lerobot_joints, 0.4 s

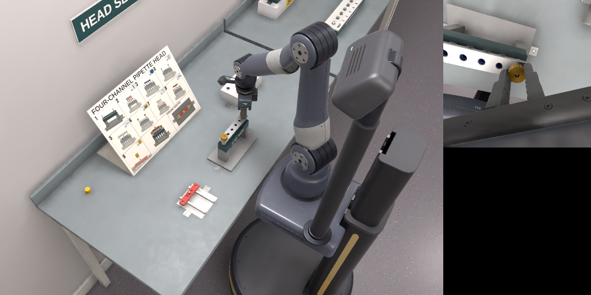R joints 18 19 110 0 51 131, 374 -104 148, -1 0 -100, 52 -85 0, 23. Torso joints 549. Base. Camera -111 793 1262, 33 -51 -79, -84 -55 1
{"j1.pos": 18.1, "j2.pos": 19.1, "j3.pos": 110.4, "j4.pos": -0.4, "j5.pos": 50.8, "j6.pos": 130.7, "grip.pos": 21, "t1.pos": 549.3, "forward.pos": 0.0, "left.pos": 0.0, "turn_left.pos": 0.0}

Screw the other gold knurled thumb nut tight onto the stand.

{"j1.pos": 18.1, "j2.pos": 18.9, "j3.pos": 110.4, "j4.pos": -0.2, "j5.pos": 50.7, "j6.pos": 163.4, "grip.pos": 0, "t1.pos": 549.3, "forward.pos": 0.0, "left.pos": 0.0, "turn_left.pos": 0.0}
